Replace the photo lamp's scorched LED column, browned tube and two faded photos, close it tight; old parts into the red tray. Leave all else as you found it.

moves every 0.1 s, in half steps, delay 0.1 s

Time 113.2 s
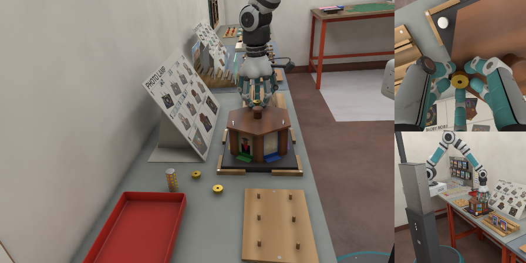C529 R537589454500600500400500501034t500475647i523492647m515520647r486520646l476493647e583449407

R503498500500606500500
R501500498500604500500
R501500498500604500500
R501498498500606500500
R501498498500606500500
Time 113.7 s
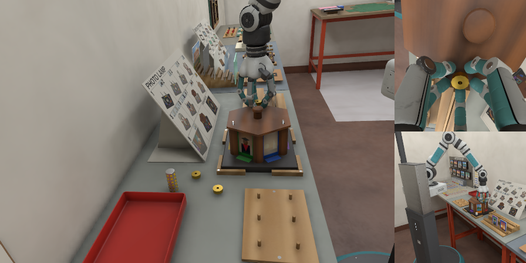C529 R537589454500600500446500584034t500475647i523492647m515520647r486520646l476493647e583449407

R501498498500606500500t500503500i497501500m498498500r501498500l503500500
R503498500500606500500t500506500i494502500m496495500r503496500l506502500
R503498500500594500500t500509500i495502500m496495500r505493500l509503500
R501498498500556500500t500506500i495502500m497495500r503496500l505502500
Ri494502500m499499500r503496500l501500500
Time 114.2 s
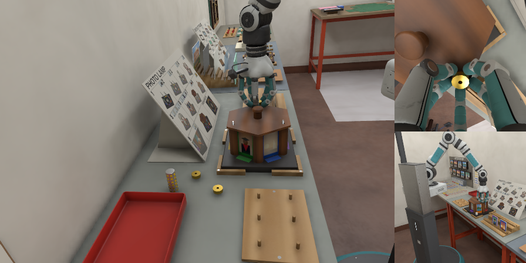C529 R537589454500600500539500592025t500480647i519493647m512517647r488517647l481494647e583449407

R501500498500502500500t500504498i495502498m496495497r502496498l506502497
Rt500509495i489503493m492489493r507490494l513504493
R503500500500490500500t500511494i487504492m491487492r508488492l516505492
R503498500500452500500
R501498498500414500500t500509495l514505492
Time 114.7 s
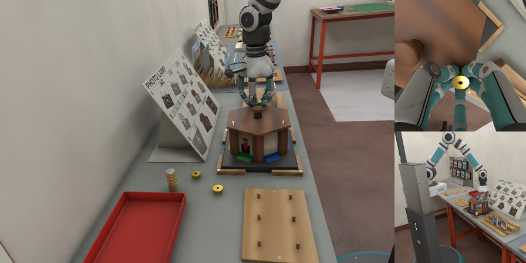C529 R537589454500600500544500590021t500483647i517495647m512516647r489515647l483494647e583449407

R501498498500398500500t500510495i487503493m490488492
R502498501500394500500t500512494i484504491m488486490r510486491l517506490
R502498501499394502500t500513493i482505490m487484489r511485489l518507489
R501498498499394502500
R501498498500394500500m488485489
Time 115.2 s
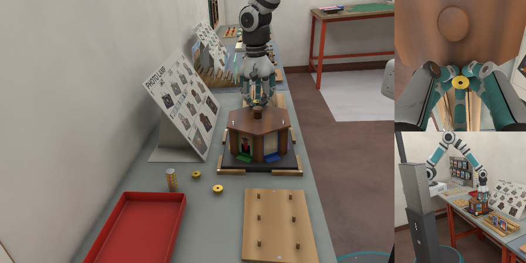C529 R537589454500600500456501590020t500483647i517495647m511515647r489515646l483494647e583449407

R501498498500394500500i483504490l518508489
R501498498500396500500
R501498498500396500500
R501498498500394500500
R501498498499394502500
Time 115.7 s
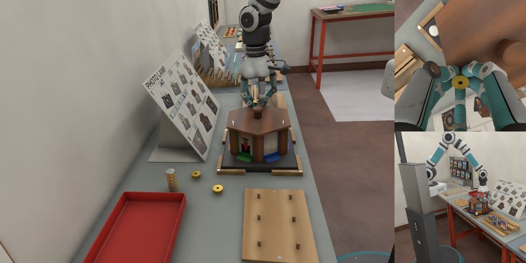C529 R537589454501600500401501512020t500483647i517495646m511515647r489515646l483494647e583449407

R501498498499394502500
R501498498500394500500
R501498498500394500500
R501496498500396500500
R501496498499396502500m487486490l518509489
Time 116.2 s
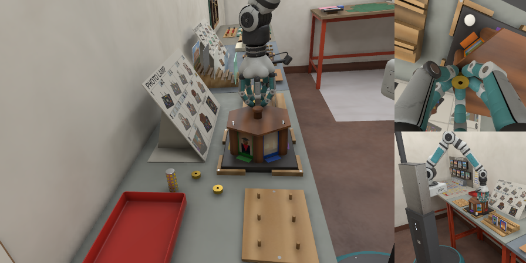C529 R537589454501600500436500423020t500483647i517495646m512515647r489515646l483494647e583449407

R501496498499394502500
R501496498500394500500
R501494498502394501500
R501494498500404503500
R504496498500444500500
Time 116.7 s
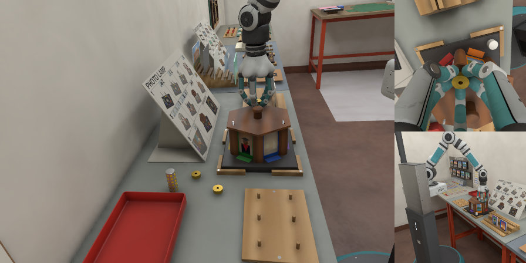C529 R537589454500600500529500404020t500483647i517495646m512515647r489515646l483494647e583449406

R503498500500482500500
R501498498t500511494i485503492m488488491r509488492l515508491
Rt500510495i487502493m489490492r508489493l513507492
Rt500506496i491501495m492493495r506493495l509505495
R501502498t500502499i497500499m498498499r502498499l503501499
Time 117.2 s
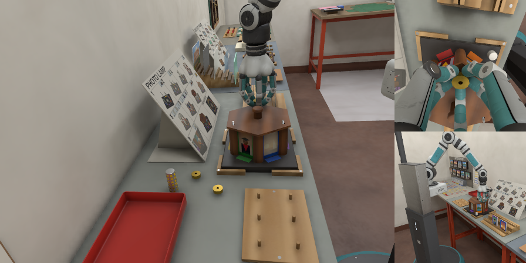C529 R537588454500600500552500415021t500483647i517494647m511515647r489515646l483495647e583449406

R501504498t500499500i501500500m500499500r500499500l500499500
Rm501500500r499500500
Rr499500499l499500499
Rt500500499i500500499m500501499r499501499
Rt500497499i503499499m502503499r498503499l497500499
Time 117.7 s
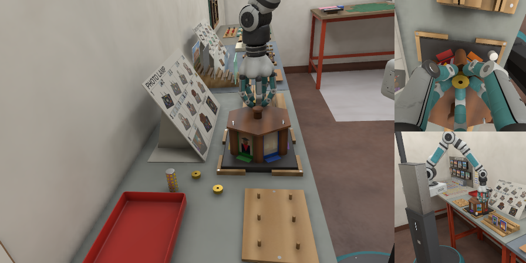C529 R537589454500600500552500415024t500481647i519494647m513517648r488516647l481493647e583449407

R503498500500506500500t500494499i505498499m503505499r497505500l494499499
R503498500500544500500i505498500m502504500r498503501l496499500
R501498498500584500500t500497500i502499500m500501500
R501498498500602500500
R501498498500604500500
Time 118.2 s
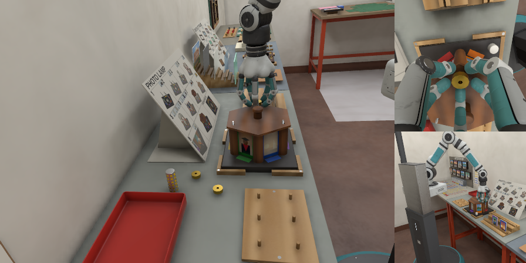C529 R537589454500600500522500403034t500475646i524492646m515521647r486520647l477493646e583449407

R501498498501606498500
R501500498501606498500
R501500498500606500500
R503498500500606500500
R503498500500604500500
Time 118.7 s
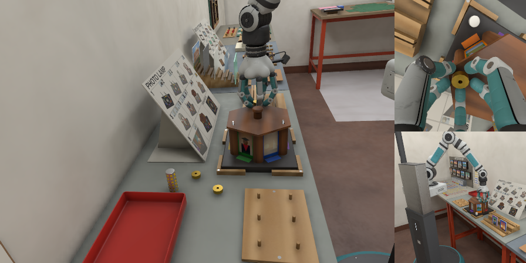C529 R537589454500600500431500428033t500475646i523492646m514520646r486520647l476492647e583449407

R501498498500604500500
R501498498500606500500
R501498498500606500500
R503498500500606500500
R503500500500606500500
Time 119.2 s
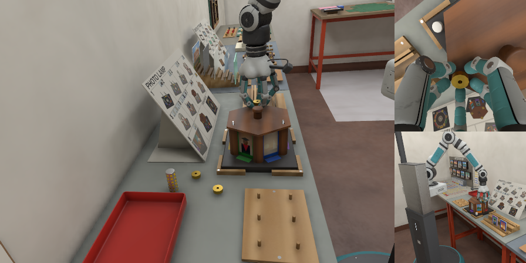C529 R537589454500600500402500519033t500475646i523492646m514520646r486520647l476492647e583449407

R501500498500604500500
R501498498500604500500
R500498500500606500500
R503498500501606498500
R503498500501606498500t500501500i499500500m499499500r502497499l502501500
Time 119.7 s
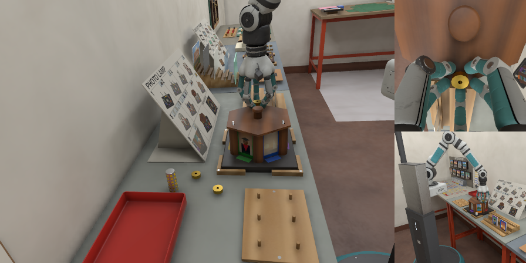C529 R537589454500600500462500593033t500475646i523492646m514520646r486520647l476492647e583449407

R501498498500604500500t500505500i496502500m497496500r503495499l505502500
R501498498500598500500t500508501i493503501m495493500r503495500l509503500
R501500498500562500500t500510500i491503500m497496500r503496500l505501500
Rt500502500i495501500m497496500r503496500l506501500
Rt500502499i498500499m498497499r501498499l503501499
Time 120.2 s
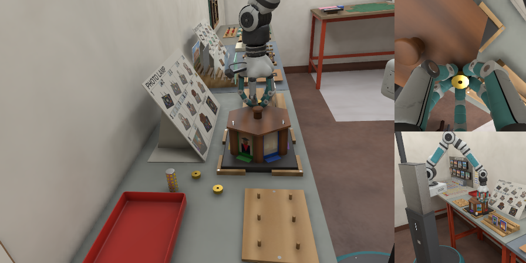C529 R537589454501600500545500589023t500481648i518494647m512516647r488516647l481494647e583449407

R503500500500500500500t500507496i492502495m494491495r505492495l510503495
Rt500512493i485505491m490486490r509487491l516506490
R501500498500492500500t500515492i481506489m488483488r511485489l519507488
R501498498500454500500
R501498498502416501500
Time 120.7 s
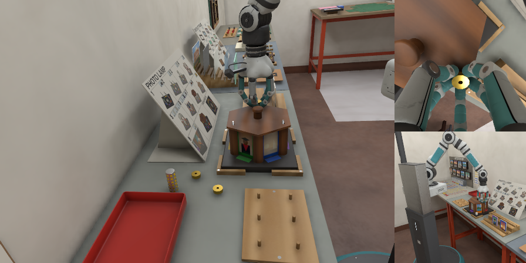C529 R537589454501600500541500591021t500482646i517495647m510516647r490515646l483494647e583449407

R501498498500398503500
R501498498499394502500t500513493
R500498500500394500500
R500498500500396500500
R501498498500396500500m490482488
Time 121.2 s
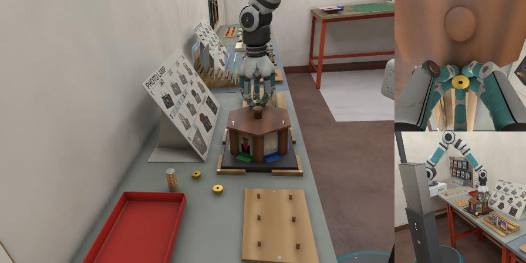C529 R537589454500600500449500586020t500482646i517495647m510516647r490515646l483494647e583449407

R501498498500394500500
R501498498500394500500
R501498498500394500500
R501498498500394500500
R501498498500396500500m491482489r509485491l517508489
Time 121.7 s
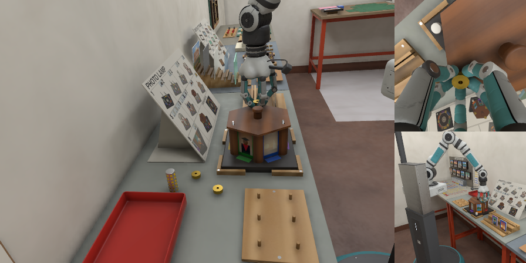C529 R537589454500600500400500504020t500482646i517495647m510516647r490515646l483494647e583449407

R501498498500396500500
R501498498499394502500
R501496498499394502500
R501496498500394500500
R501496498500394500500
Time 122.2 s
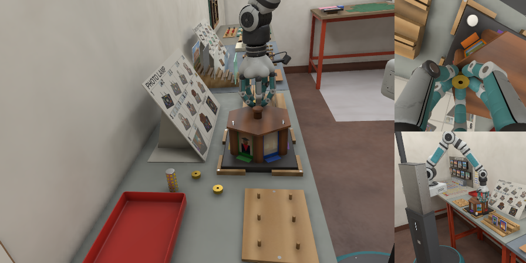C529 R537589454500600499442500419020t500482646i517495647m511515647r490515646l483495647e583449407

R501496498500394500500
R503496500500396500500
R504496498499396502500
R503496500499402502500
R501496498502438501500
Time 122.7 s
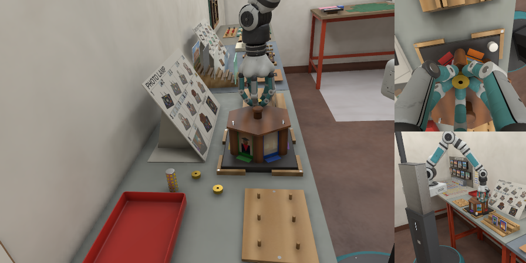C529 R537589454500600499536499407020t500482647i517495647m511515647r490515646l483495647e583449407

R501496498502478501500
hold
hold
R501476498
R501454498
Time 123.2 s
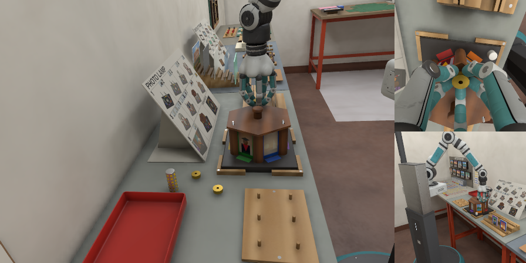C529 R537588454500600500552500415020t500482646i517495647m511515647r490515646l483495647e583448406

R496450495500502500500
R487462490500506500500
R460486473500524500500
R435508454498546499500
R417522443498562499500
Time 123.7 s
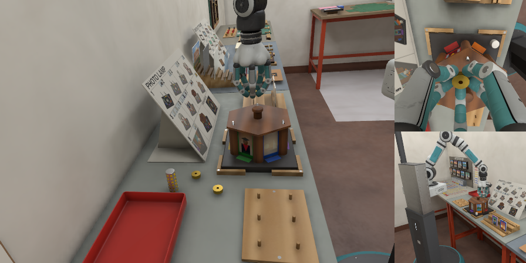C529 R531580450500600500541500409020t500482646i517495647m511515647r490515646l483495647e585445401

R411522442500568500500
R411520439502570501500
R412520437502572501500
R412522437500574500500
R413522440499572502500
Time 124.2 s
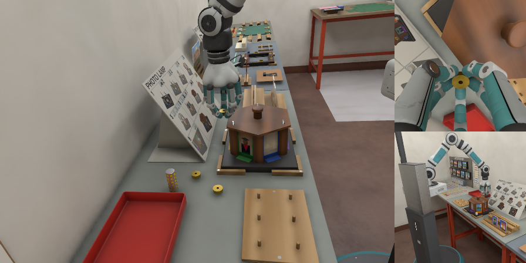C529 R506586434501600500477500403020t500482646i517495647m511515647r490515646l483495647e571452398

R413520440499572502500
R413518440499572502500
R411520439502572501500
R411522439502572501500i482507488m491481488r508485490l516508490
R413520440499572502500
